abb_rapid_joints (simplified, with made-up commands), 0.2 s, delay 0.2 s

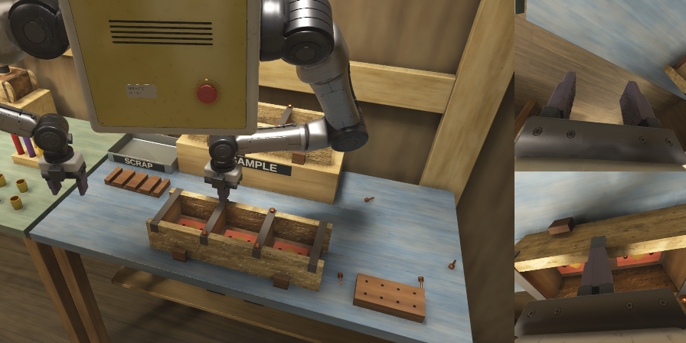R joints 29 29 -98 119 25 -88 -66, 181 -65 131, 0 0 -100, -31 -95 0, 0. L joints -3 79 -68 137 22 -60 75, 129 344 189, 0 0 -100, 0 -100 0, 61. Torso joints 632. Base. Camera -714 -141 888, 80 -2 -60, 0 -100 2
T_ROB_R: MoveAbsJ [29.0,28.7,-97.6,119.2,25.1,-87.6,-66.0], v10, fine, tool0;
T_ROB_R: g_MoveTo 0.0;
T_ROB_L: MoveAbsJ [-2.9,79.5,-68.0,136.6,21.8,-59.7,74.6], v10, fine, tool0;
T_ROB_L: g_MoveTo 61.0;
Set_torso [631.7];
Set_base [0.0,0.0,0.0];

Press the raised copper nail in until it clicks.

T_ROB_R: MoveAbsJ [29.0,28.8,-97.7,118.9,25.1,-87.2,-66.2], v30, fine, tool0;
T_ROB_R: g_MoveTo 0.5;
T_ROB_L: MoveAbsJ [-2.9,79.6,-67.9,136.8,21.9,-59.7,74.6], v10, fine, tool0;
Set_torso [630.6];
